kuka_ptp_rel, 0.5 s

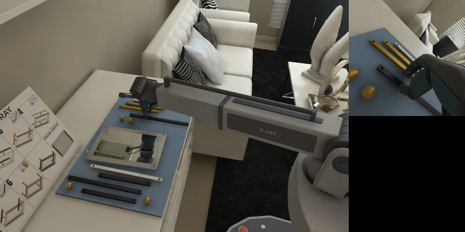R joints 15 82 228 -33 -73 75, 730 -255 29, -4 3 -100, 12 -99 -4, 23, tips 15 28 121, 23 67 123, 6 67 123, -9 32 78, -18 32 71. Torso joints 614. Base. Camera 326 692 839, 22 -75 -63, -96 -29 2

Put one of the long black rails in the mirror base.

PTP_REL {A1 0.90, A2 2.69, A3 -45.0, A4 0.49, A5 -1.68, A6 -2.26}
GRIP(23.9)
